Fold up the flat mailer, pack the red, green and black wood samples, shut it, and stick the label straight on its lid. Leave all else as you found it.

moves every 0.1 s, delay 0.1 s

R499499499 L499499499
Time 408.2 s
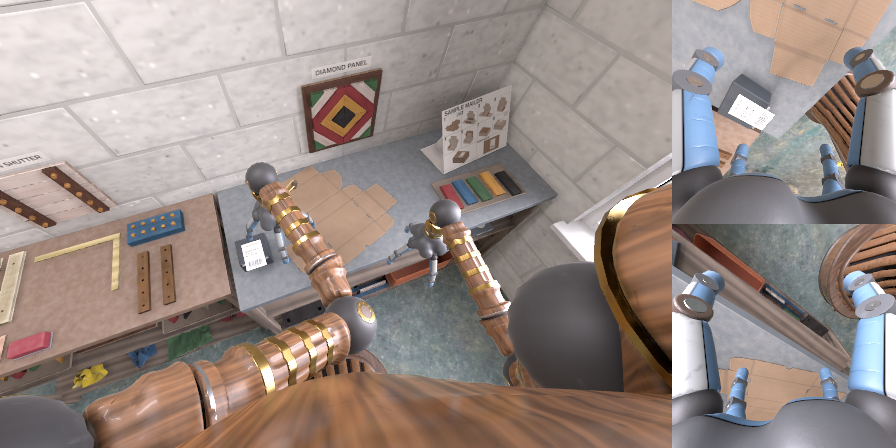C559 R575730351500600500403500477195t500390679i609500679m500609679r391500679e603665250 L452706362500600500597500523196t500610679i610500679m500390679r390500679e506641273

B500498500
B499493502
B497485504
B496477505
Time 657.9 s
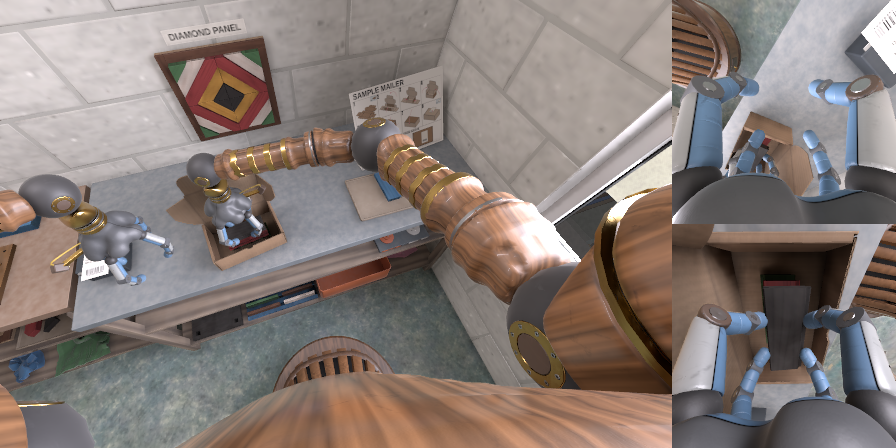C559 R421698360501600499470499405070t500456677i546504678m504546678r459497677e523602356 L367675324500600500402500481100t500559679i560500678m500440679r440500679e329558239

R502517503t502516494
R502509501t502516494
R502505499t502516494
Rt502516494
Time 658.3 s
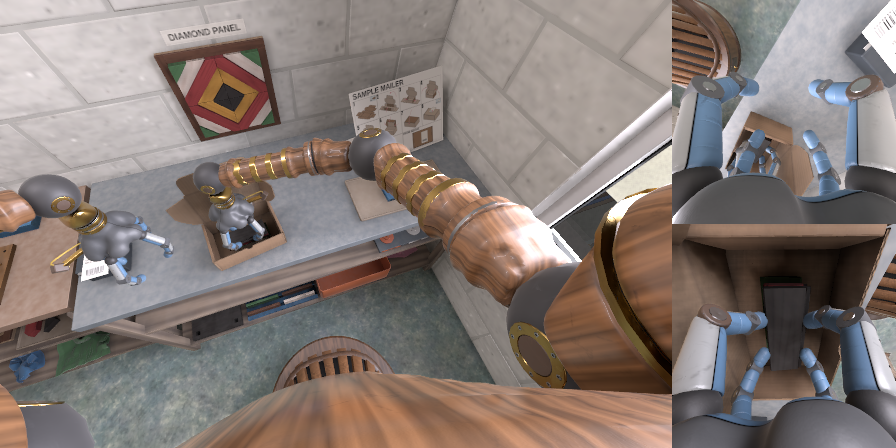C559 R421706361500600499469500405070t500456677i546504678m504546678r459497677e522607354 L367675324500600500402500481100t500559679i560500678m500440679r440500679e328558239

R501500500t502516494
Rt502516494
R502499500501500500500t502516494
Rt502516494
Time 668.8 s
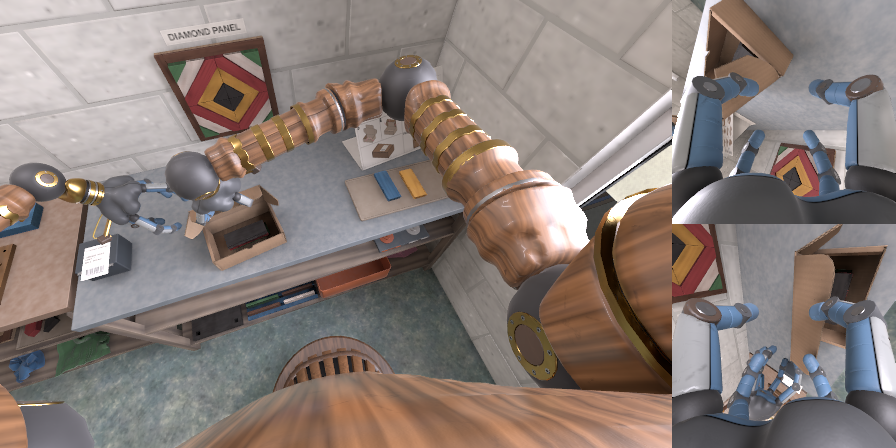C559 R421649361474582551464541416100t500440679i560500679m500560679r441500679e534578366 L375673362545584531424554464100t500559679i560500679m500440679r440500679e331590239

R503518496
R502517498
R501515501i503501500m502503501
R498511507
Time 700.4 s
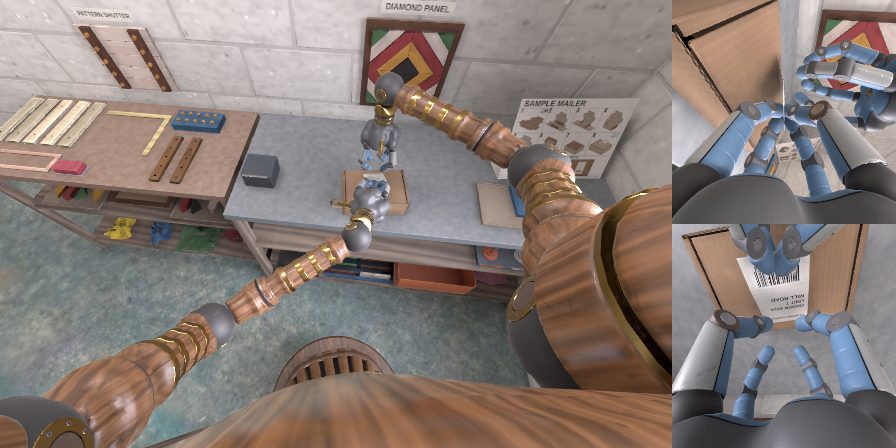C559 R536685422500600500438500579049t500465679i535500679m500534679r465500678e607610345 L535687396531536588435441548002t500511678i511500678m500490679r489500678e427665275

R500515496e498505499 L499501500494500499500
R500512496 L500501500493500500500
R500509497 L499501501493500500500
R499508498 L499501502495500500500
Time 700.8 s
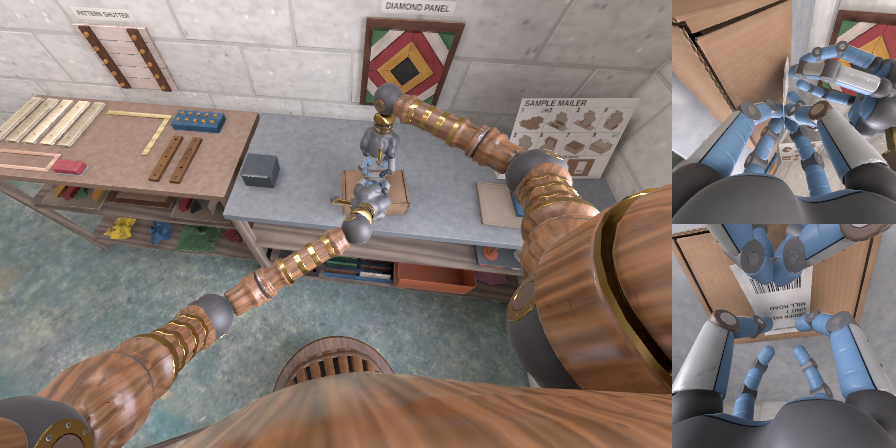C559 R536692421500600500438500579049t500465679i535500679m500534679r465500678e606612344 L535688396531545584434447553002t500511678i511500678m500490679r489500678e426663280

R499507499 L499500501497500500500
R499505498 L499499500498500500500
R499503498 L499499499
Lt499492495i488501493m499513492r513500492
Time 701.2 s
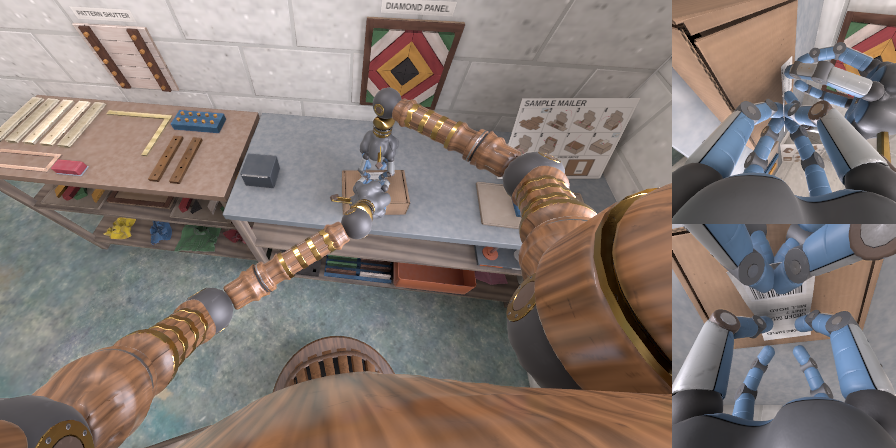C559 R536694421500600500438500579049t500465679i534500679m500534679r465500678e606614343 L535689397531549581434449556002t500511678i511500678m500490679r489500678e426661283

L499498499t500497499i496500498m500504498r505500498
L499497500t500501500i501500500m500499500r499500500
Lt500501500i501500500m500499500r499500500
Lt500502499i501500499m500498499r498500499
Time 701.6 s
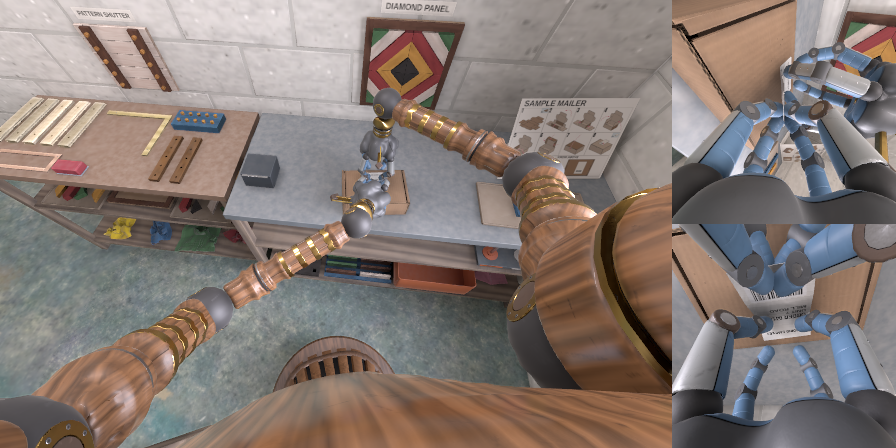C559 R536695421500600500438500579049t500465679i534500679m500534679r465500678e606614343 L535688397531549581434449556004t500512679i513500679m500489679r488500679e426661283

Lt500502499i502500499m500498499r498500499
Lt500503500i504501500m500495500r496500500
L500499496i504501500m499495500
L500498493
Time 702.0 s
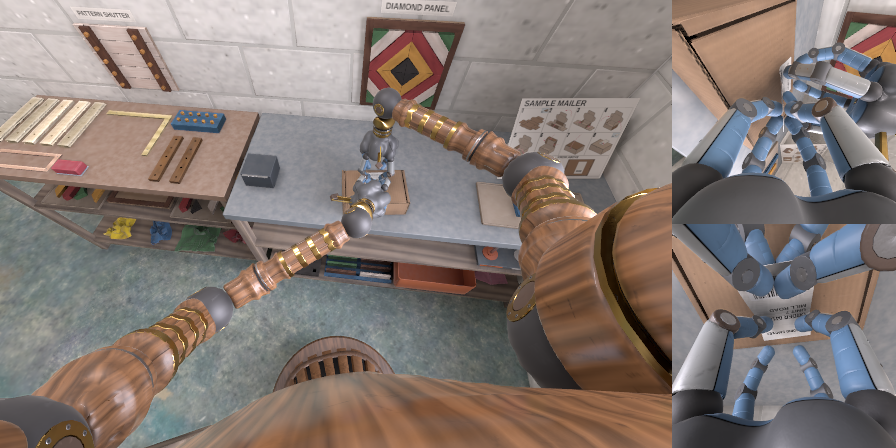C559 R536695421500600500438500579049t500465679i534500679m500534679r465500678e606614343 L535689397531549582434449556010t500515678i516500678m501486678r485500678e426661283

Ri501500501 L500498491m498497501
R500500497 L500498489
R499500495i502501501 L500499486
R499500493500499500500 L500499484
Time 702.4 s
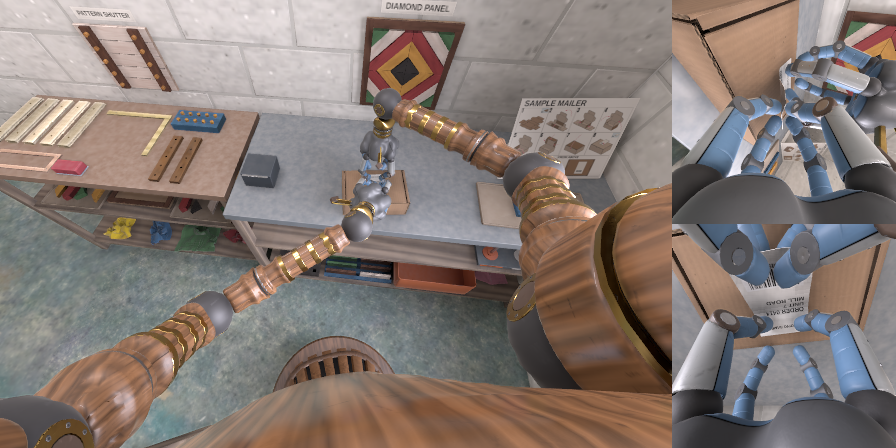C559 R536695420500600500438500579049t500465679i534499679m500534679r465500678e606614343 L535688395531549582434449556014t500516678i518500679m500482679r483500679e425662281

R498499490500497500500 L499499484t500501500i499500500
R498499487500495500500 L500499482
R498499485500493500500 L500499479t500501500m501500500r499500500
R498499483500493500500 L500499477t500501500i500499500
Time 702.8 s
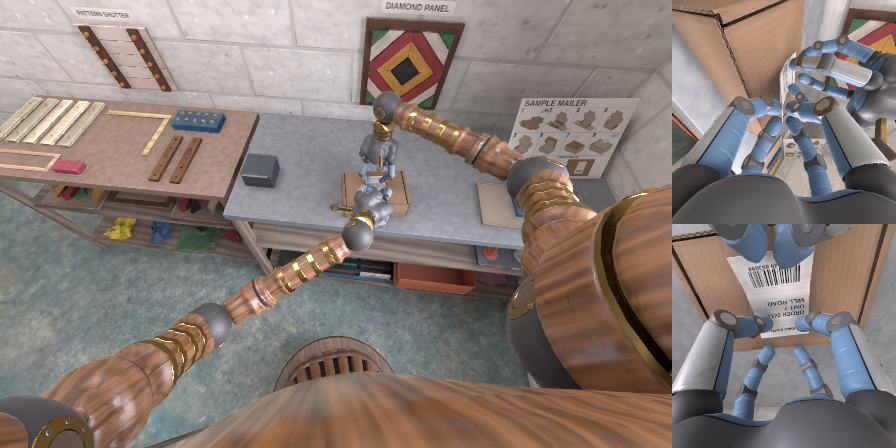C559 R536695417500600500435500576050t500465679i535500679m499535679r465500678e608615341 L536688387531549581434449556015t500517678i518501679m499482679r483500679e425665275

R498499482500494500500m501499499e506500496 L500498474
R499499481e507500495 L500497472
R500499481500499499500 L500494471
R500500481i500500499 L500492472
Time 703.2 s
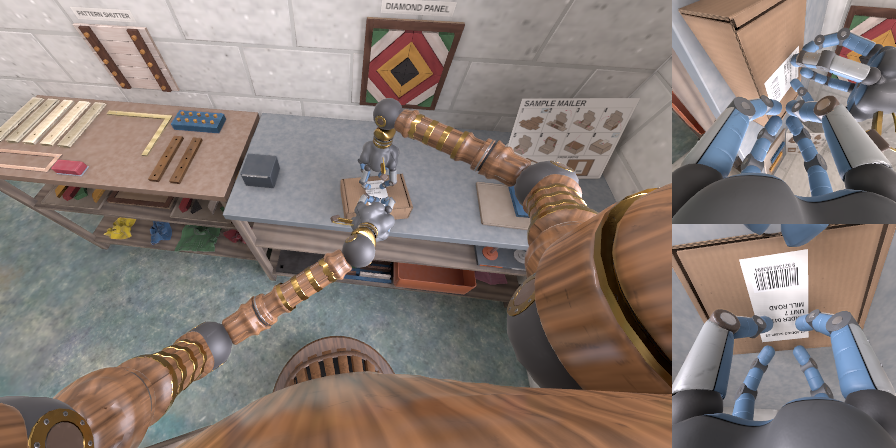C559 R535695409500600500429500570050t500465679i535500679m500534678r465500678e612615339 L536687375532549581434449556016t500517678i518500679m500482679r482500679e426669265

R499500483 L499490476
R499500486 L499490482
R500499492 L499494490
Ri499500500 L500498496
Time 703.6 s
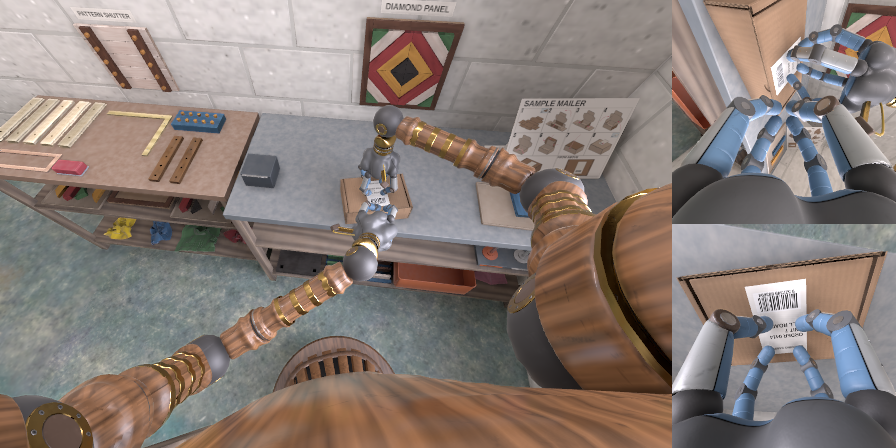C559 R536695403500600500429500570049t500465679i535500678m500534678r465500678e615617335 L536684366531549582434449556016t500517678i518500679m500482679r482500679e425671259

hold
R499499499
Rm500501501
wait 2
L499500498
hold
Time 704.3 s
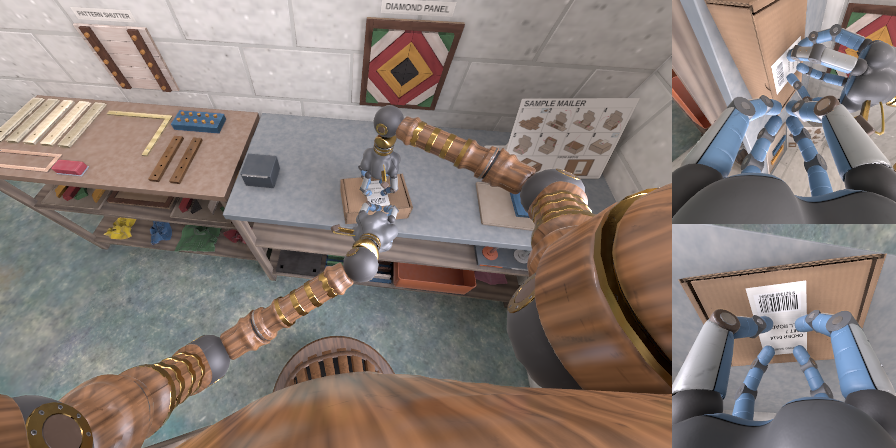C559 R536695402500600500429500570049t500465679i534500678m500534679r465500678e615617335 L536684366531549581434449556016t500517678i518500679m500482679r482500679e426671258

hold
hold
R499501499 L496498497t500506500i506500500m500494500r494500500
Rm500502500 L493497495t500512500i512500500m500488500r488500500
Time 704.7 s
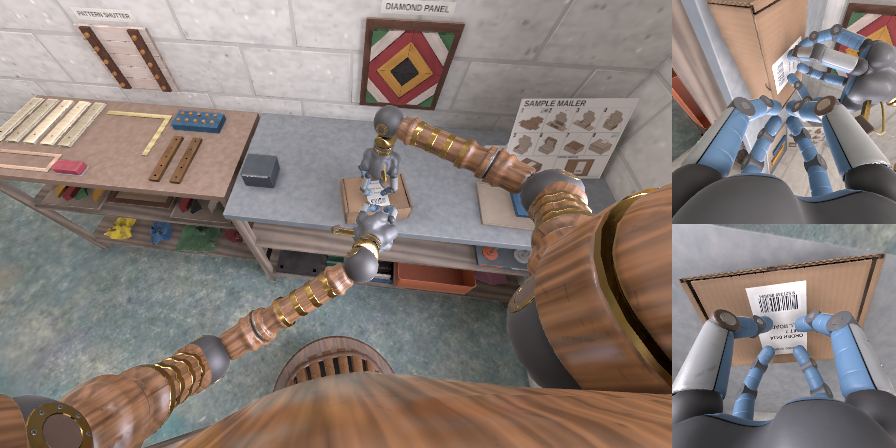C559 R536695403500600500429500570049t500465679i534500678m500534679r465500678e615617335 L536684366531549581434449556016t500518678i518500679m500482679r482500679e425671258

R499502498m499502501 L490497493t500516500i516500500m500484500r484500500
R499501498m499503501 L487496491
R499497498r500500501 L484495490
R500492498500499500500 L483494489
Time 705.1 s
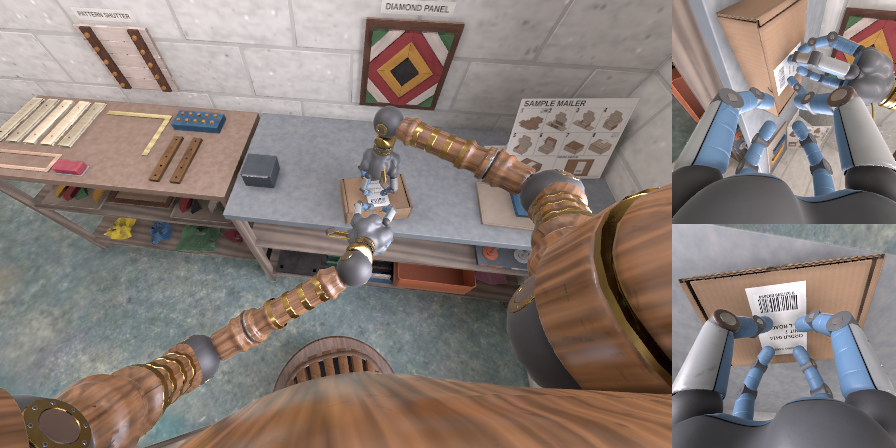C559 R535695403500600500429500570049t500465679i534500678m500534678r465500678e615618335 L532683363531549582434449556046t500533678i532500678m500468679r468500678e420670259

R501489494500494500500 L483494489
R501491489500489500500m501499500 L484495489
R502495483500492500500e508496496 L487495489
R502499480e509500493 L489495491
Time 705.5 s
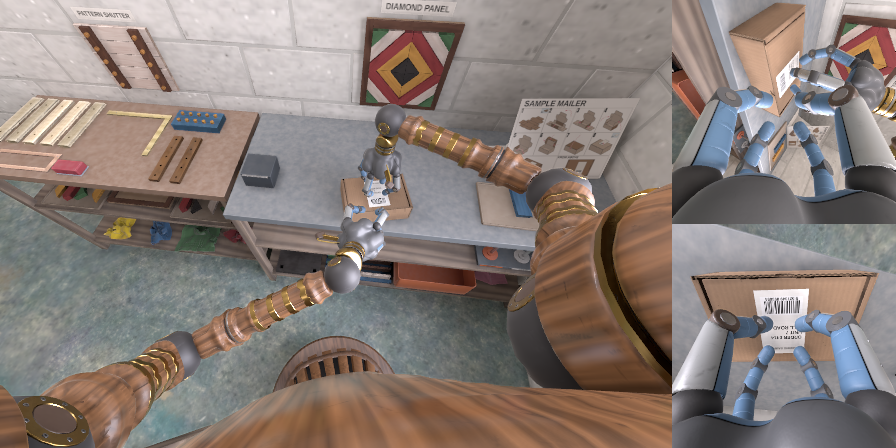C559 R536692399500600501422500562051t500465679i534500678m500536679r465500679e617616334 L525680358531548582434449556050t500535678i535500679m500466679r465500679e410668260

R501504484 L490496493
R501507491499500500500 L491497494
R500507496 L493498495
R499507499 L495498497
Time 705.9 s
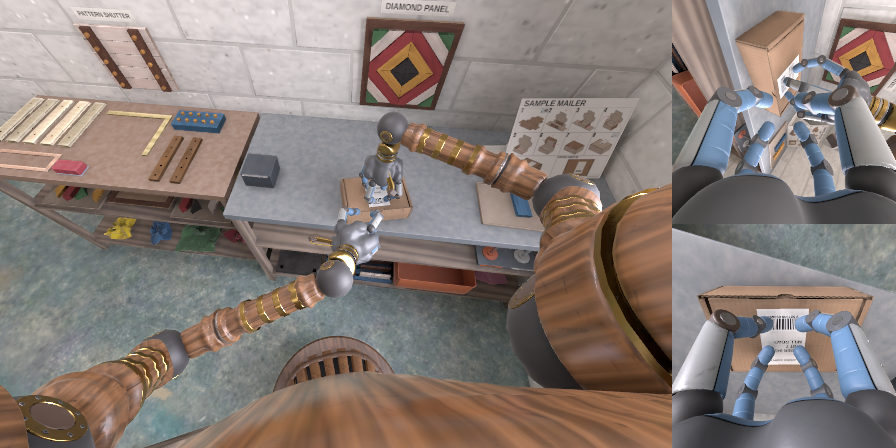C559 R537694394500600500421500562050t500465679i534500678m500535679r465500679e620617331 L521679356531549581434449556050t500535678i535500679m500466679r465500679e404666261

R499504499 L497498498
R499500498 L499499498
R499494498m499500500
R500486500
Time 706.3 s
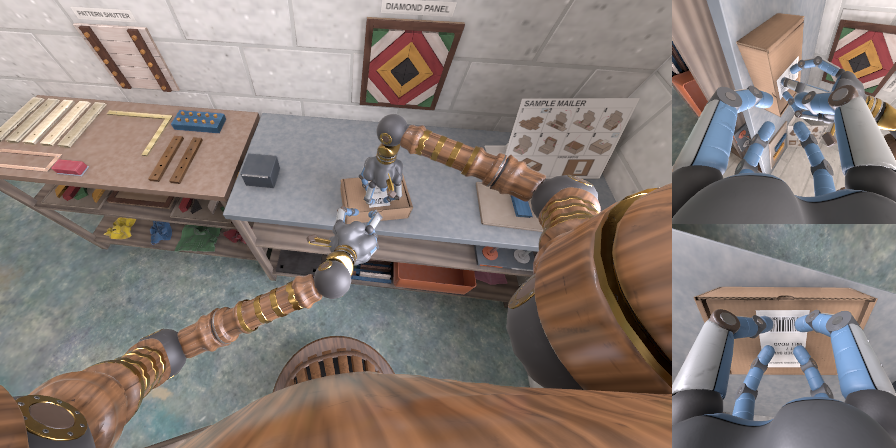C559 R537695394500600500421500562050t500465679i534500678m500535679r465500679e620618331 L520678355531549581434449556050t500535678i535500679m500466679r465500679e403665261

R505471505
R510459510e507479508
R513456512e507476509
R511460511e505478508
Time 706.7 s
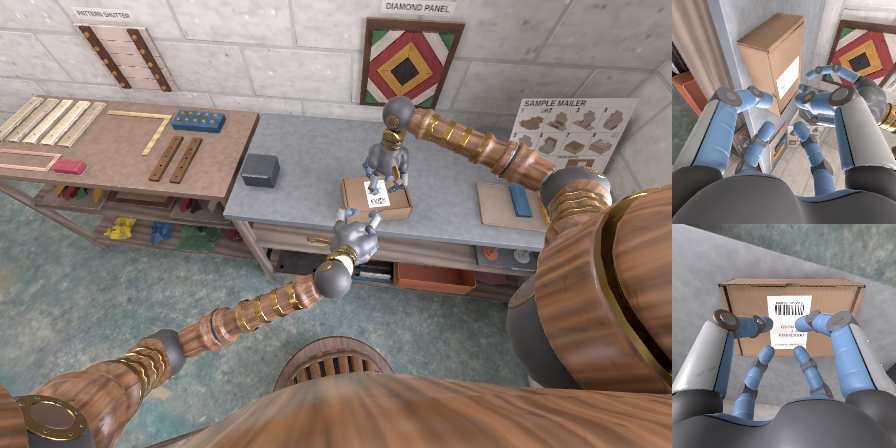C559 R540681397500600500421500562050t500465679i534500678m500535679r465500679e622612333 L520679355531549581434449556050t500535678i535500679m500466679r465500679e403665261

R508470508e503484506 Le502501498
R505480505e501489505
R502489502
hold
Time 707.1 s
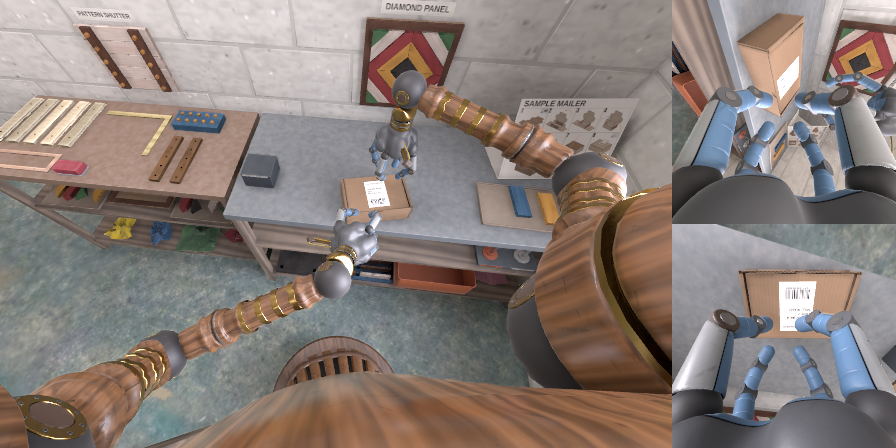C559 R544670401500600500421500562050t500465679i534500678m500535679r465500679e624605335 L520679355531549581434449556050t500535678i535500679m500466679r465500679e403666260

hold
hold
hold
hold
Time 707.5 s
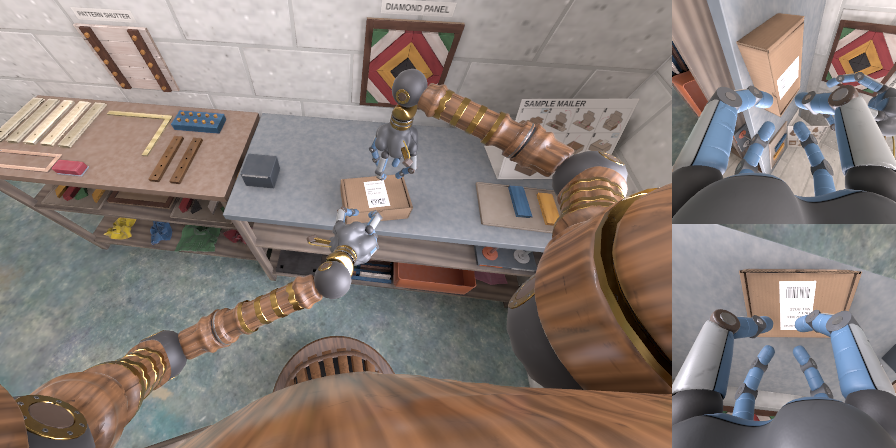C559 R544670401500600500421500562050t500465679i534500678m500535679r465500679e624605335 L520679355531549581434449556050t500535678i535500679m500466679r465500679e403666260

hold
hold
hold
hold
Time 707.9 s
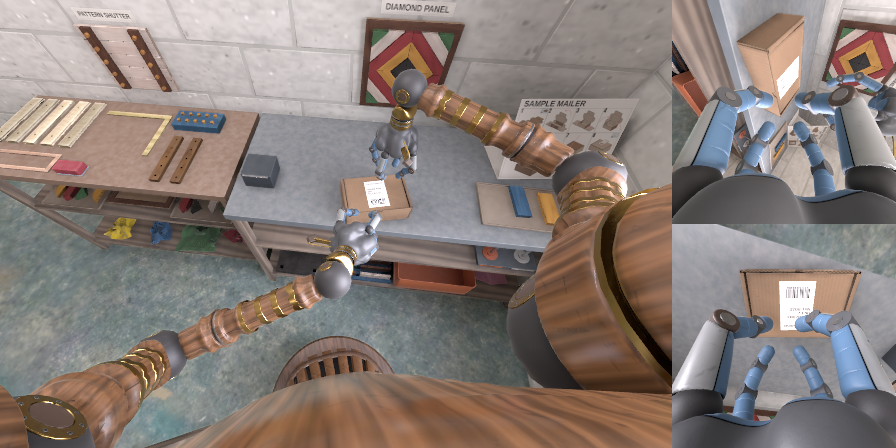C559 R544670401500600500421500562050t500465679i534500678m500535679r465500679e624605335 L520679355531549581434449556050t500535678i535500679m500466679r465500679e403666260

done
